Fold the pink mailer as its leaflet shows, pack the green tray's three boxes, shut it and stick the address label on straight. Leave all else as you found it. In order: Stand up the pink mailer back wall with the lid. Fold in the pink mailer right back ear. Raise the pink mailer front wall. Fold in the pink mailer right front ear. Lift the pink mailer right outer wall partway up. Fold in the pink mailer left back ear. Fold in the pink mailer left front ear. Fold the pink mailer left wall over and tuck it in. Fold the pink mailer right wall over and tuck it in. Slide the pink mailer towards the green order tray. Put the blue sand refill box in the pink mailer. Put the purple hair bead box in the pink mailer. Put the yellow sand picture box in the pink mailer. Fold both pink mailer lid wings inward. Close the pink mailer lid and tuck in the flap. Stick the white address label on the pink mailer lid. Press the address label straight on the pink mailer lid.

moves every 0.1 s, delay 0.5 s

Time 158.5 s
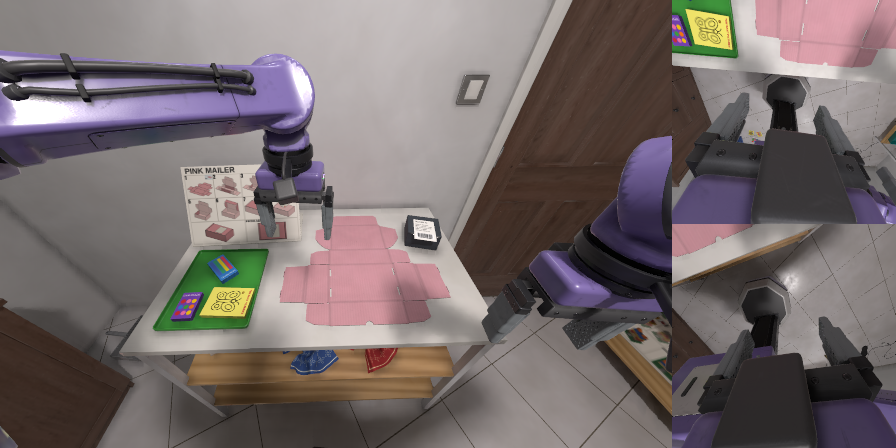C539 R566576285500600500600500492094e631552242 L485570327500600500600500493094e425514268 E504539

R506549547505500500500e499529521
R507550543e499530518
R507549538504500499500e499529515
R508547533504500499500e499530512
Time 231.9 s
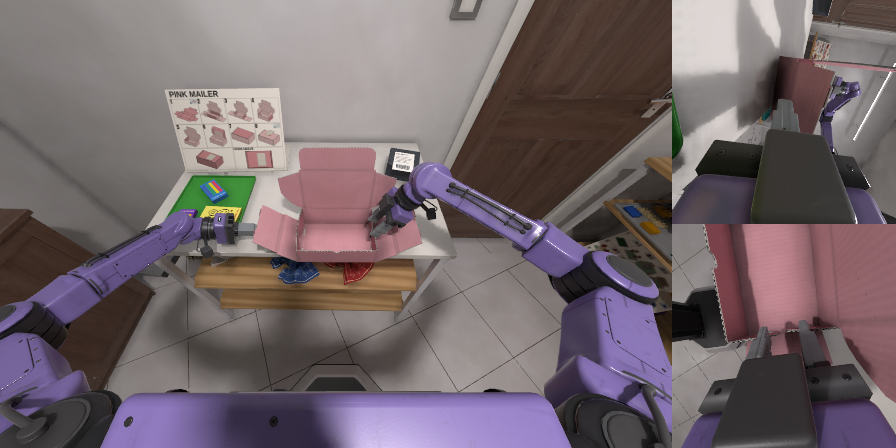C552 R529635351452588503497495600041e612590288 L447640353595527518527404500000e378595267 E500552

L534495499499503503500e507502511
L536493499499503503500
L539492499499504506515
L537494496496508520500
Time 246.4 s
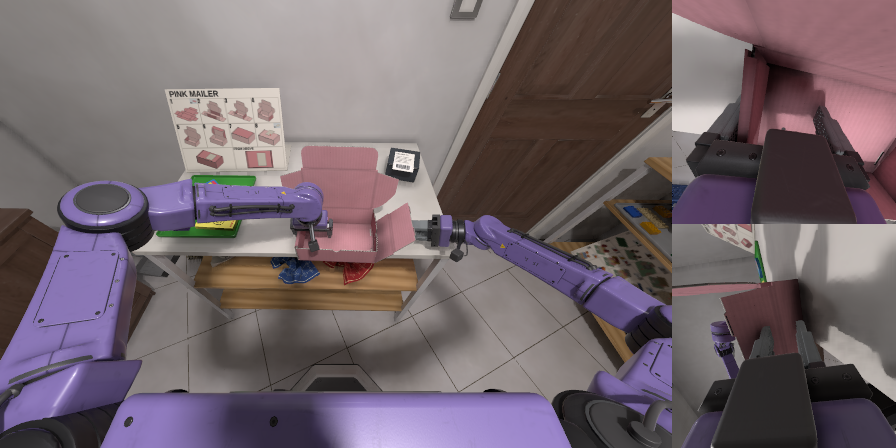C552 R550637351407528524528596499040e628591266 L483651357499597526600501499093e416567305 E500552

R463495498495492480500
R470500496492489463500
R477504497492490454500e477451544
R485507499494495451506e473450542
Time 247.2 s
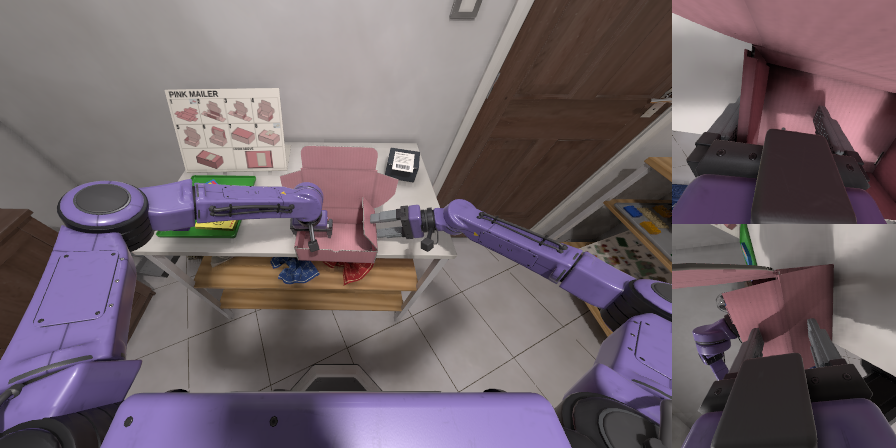C552 R528633351411543513544590498065e623587277 L483651357499597526600501499093e416567305 E500552

R501514503499500471500
R502517503500500479493e472488518
R505521503500500488500e486500509
R506523502500500495488
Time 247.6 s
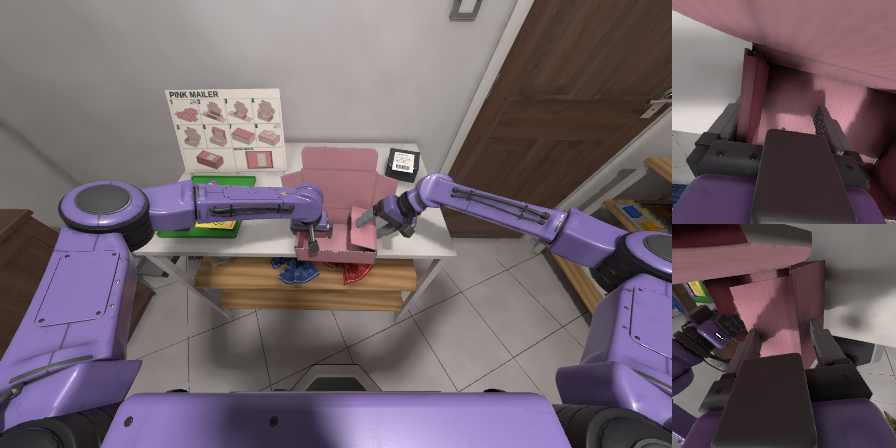C552 R525636350446584505584554496066e611570291 L483651357499597526600501499093e416567305 E500552

R508521501
R506520501500500500488
R508515501
R505513502502500499500
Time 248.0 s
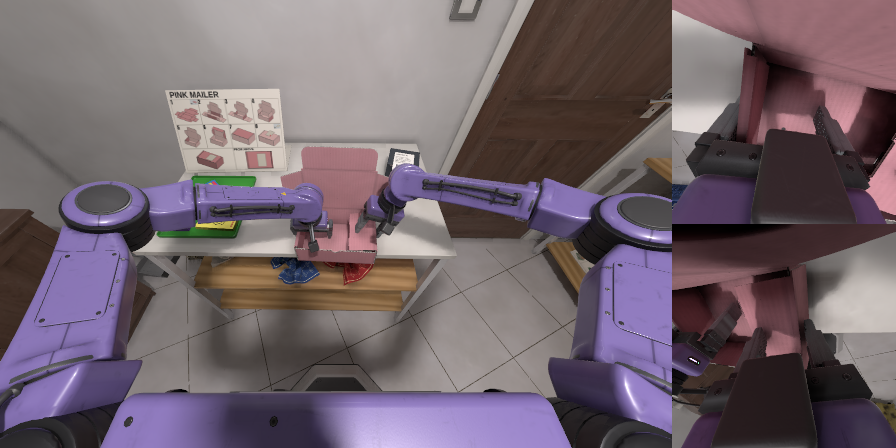C552 R525639350472596505596529495054e603564297 L483651357499597526600501499094e416567305 E500552

R506510508516503492500e500493499
R507507515532506483495e492482502
R506505519542506479500e484480506
R503503520543504479500e478485510
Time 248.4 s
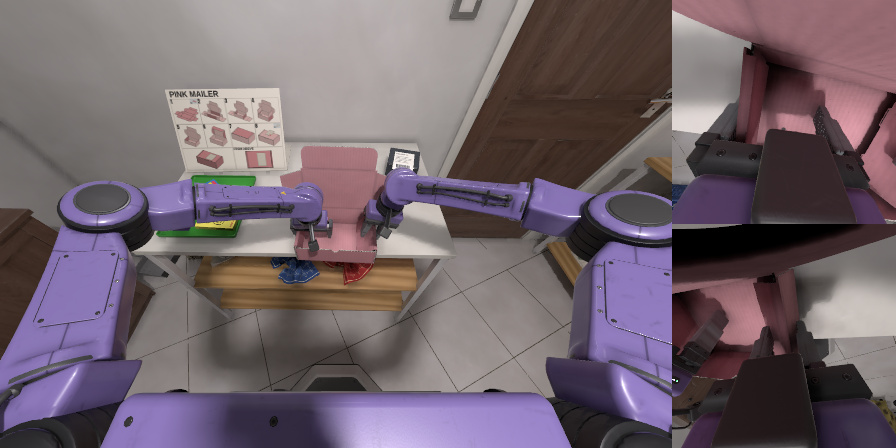C552 R528643351477597505597523495033e602565298 L483651357499597526600501499093e416567305 E500552

R501502516532502485500
hold
R503503507509501496497
R504503504503501498487
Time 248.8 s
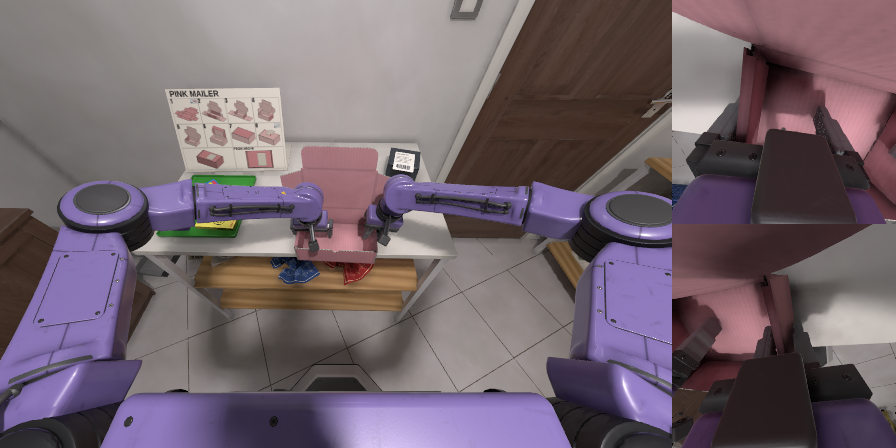C552 R529647352484597517598517496028e603564297 L483651357499597526600501499094e416567305 E500552

R505504504
R506504504500501498490
R506505504500501497490
R505505504500501497490
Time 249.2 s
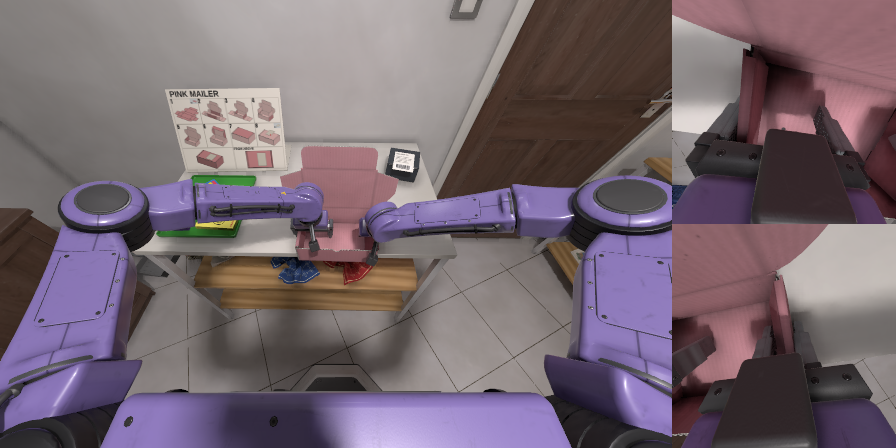C552 R530646356501585552600501496029e597560300 L484651357499597526600501499094e416567305 E500552

R504505503500501500490
R503504503500502504491
R502503503500502507491
R501503503500501508492
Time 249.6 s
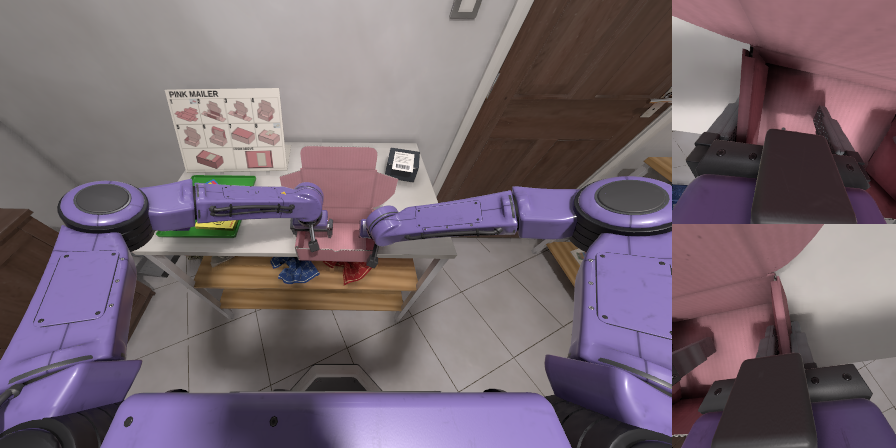C552 R530646356500584555600503496021e598560299 L483651357499597526600501499094e416567305 E500552

R501504503499501501492
R502504503499501494492
R504505503499501489500
R504505503499501488500
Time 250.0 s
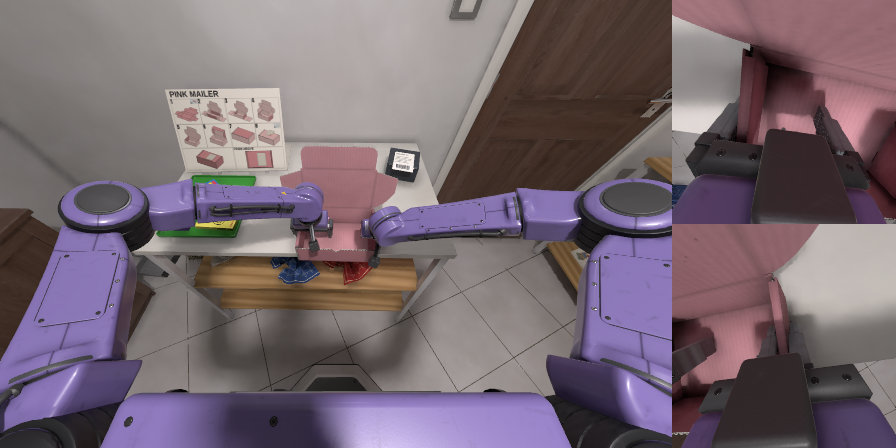C552 R531646356498583555600505497016e600560299 L483651357499597526600501499094e416567305 E500552

R503504503499501496500
R501504503499500505500e510507496
R500503503500500513500
R499503503500501515493
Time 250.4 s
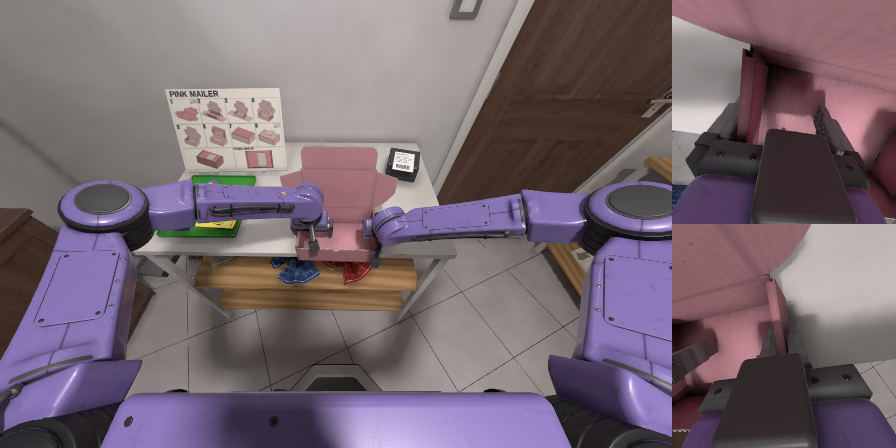C552 R531646356497583555600506496014e600560299 L483651357499597526600501499094e416567305 E500552

R500503503500501508493
R502504503499501500493
R503504503499500497492
R502504503499500498492
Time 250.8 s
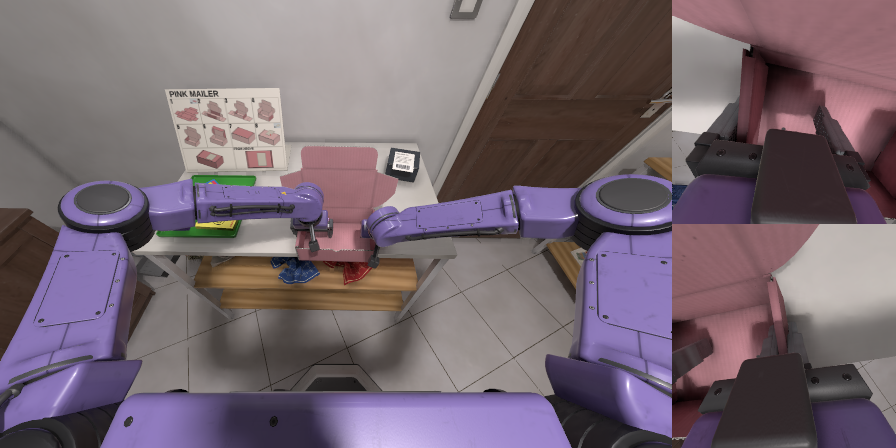C552 R531646356500583555600503496013e600560299 L484651357499597526600501499094e417567305 E500552

hold
hold
hold
hold
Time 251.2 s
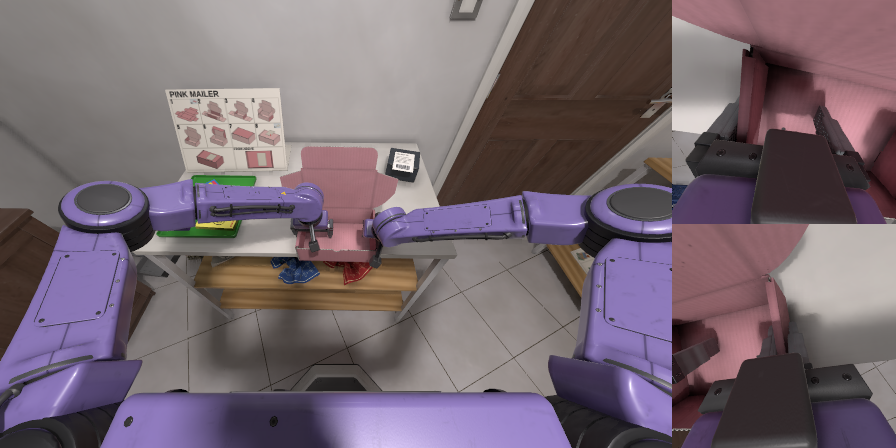C552 R531646356496583555600508496015e601560298 L484651357499597526600501499094e417567305 E500552

hold
R502504503499500497500
R502505503499501492500
R501505503
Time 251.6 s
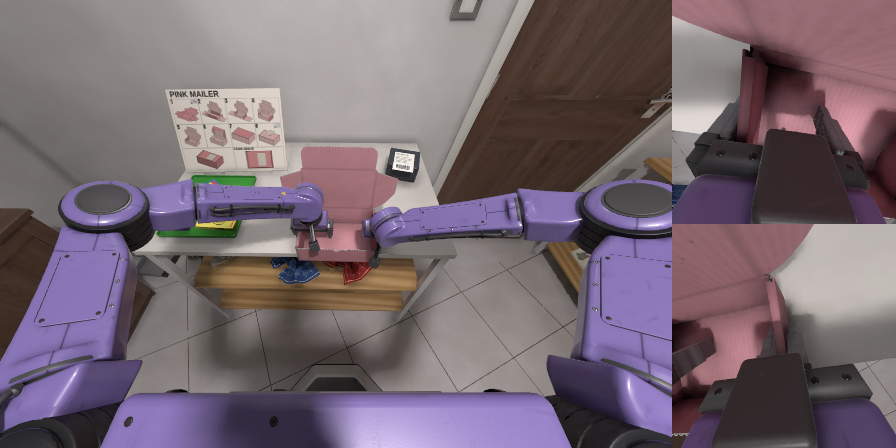C552 R531646356498583555600505496014e600560299 L484651357499597526600501499094e417567305 E500552

R499505503499501498500
hold
R499505503499501501500
hold
hold
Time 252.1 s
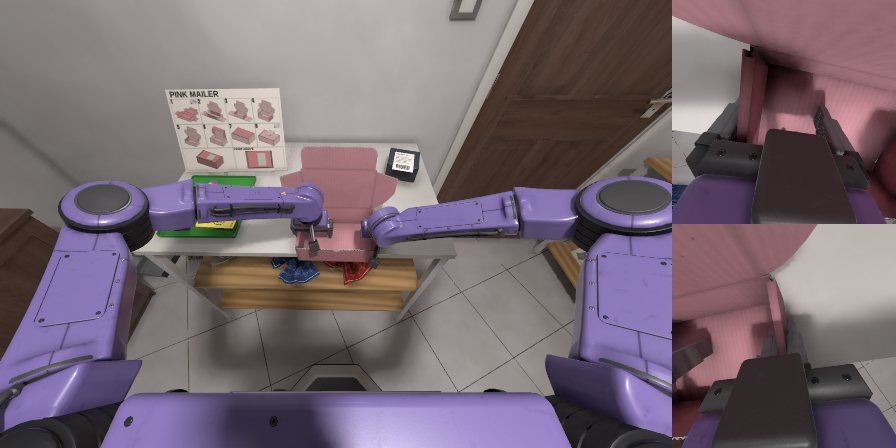C552 R531646356502583555600500496013e598559299 L483651357499597526600501499094e416567305 E500552

hold
R499507503499501503500 L499501503502502502500
R500510503499501506500 L498495506505504502500
R499513503499501512500 L491492508513504501500
R498515503500501515500 L483490508521503499483e475493489
R498516503 L478493506524502498500e466497485
R498517502499500506500 L477497505522501497465e468501485
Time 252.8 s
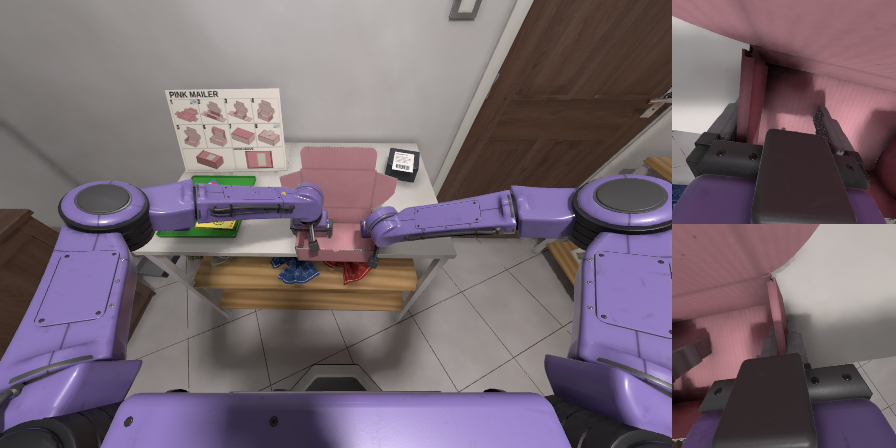C552 R531646357502583555600500496013e597559300 L483651357499596526600501499094e416567305 E500552

R500518502499500497500 L483500504516501497500
R503518502498500489500e482504511 L489502504509500498466
R504518502498500483500e474502515
R504518502498500482500
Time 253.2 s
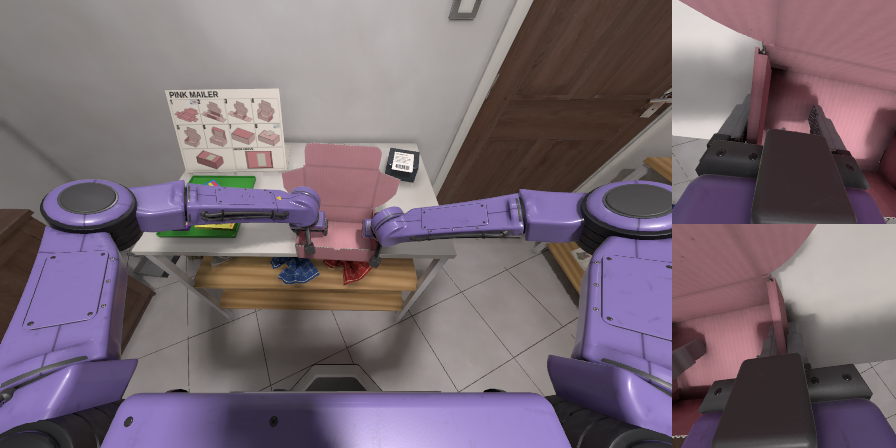C552 R531646357495583556599509496014e600560299 L480648359500592539600502496077e413565304 E500552

R502518502498500493500 L502502502
R500518502499501504500
R499518502499501514500
R498518502499501519500 L502500502500501500500
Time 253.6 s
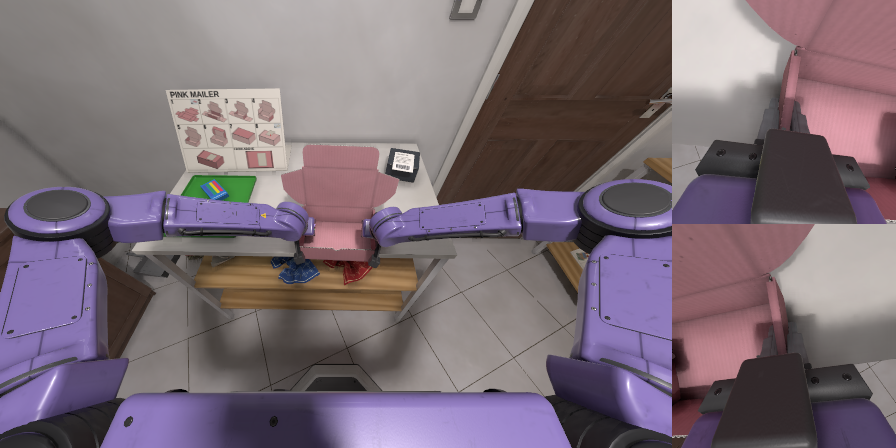C552 R531647357500583556600503495013e600560299 L475647360502584554600500496015e406565300 E500552

R499518502499501516500
R499518502498500509500 L502503502
R501518502498500498493
R503518502498500489492e484503510
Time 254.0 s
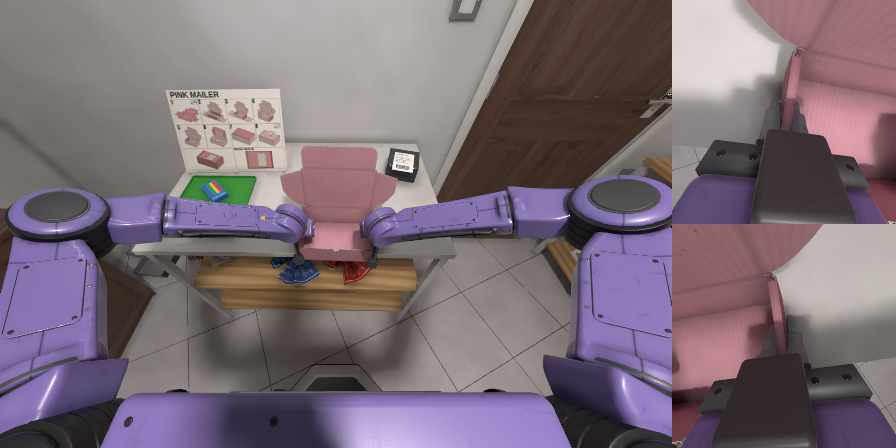C552 R531647357502583556600501496013e598560300 L475648360502584555600500496015e405565300 E500552

R504518502497501483492e473501515
R504518502497501483500
R503517502498501493500
R501517502499501504500
